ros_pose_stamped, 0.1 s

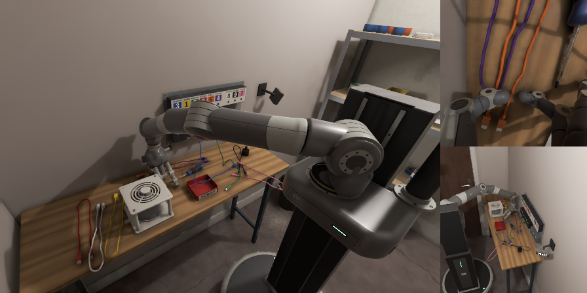R 335 -654 824, 0 2 -100, -14 99 2, 13, tips 0 -19 157, 30 125 157, 0 17 160, -30 123 158. Base. Camera 600 156 1562, -52 -65 -55, -81 59 7
pose: {position: {x: 0.3351, y: -0.6541, z: 0.8242}, orientation: {x: 0.070, y: -0.998, z: -0.008, w: 0.002}}
gripper: {position: 0.0133}
thumb: {thumb_x: 0.0000, thumb_y: -0.0191, thumb_z: 0.1569}
index: {index_x: 0.0303, index_y: 0.1245, index_z: 0.1571}
middle: {middle_x: 0.0000, middle_y: 0.0175, middle_z: 0.1603}
ring: {ring_x: -0.0303, ring_y: 0.1234, ring_z: 0.1582}
base: {forward: 0.0000, left: 0.0000, turn_left: 0.000}

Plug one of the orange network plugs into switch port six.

pose: {position: {x: 0.3352, y: -0.6521, z: 0.8199}, orientation: {x: 0.071, y: -0.997, z: -0.014, w: 0.002}}
gripper: {position: 0.0043}
thumb: {thumb_x: 0.0000, thumb_y: -0.0152, thumb_z: 0.1579}
middle: {middle_x: 0.0000, middle_y: 0.0125, middle_z: 0.1603}
ring: {ring_x: -0.0303, ring_y: 0.1251, ring_z: 0.1566}
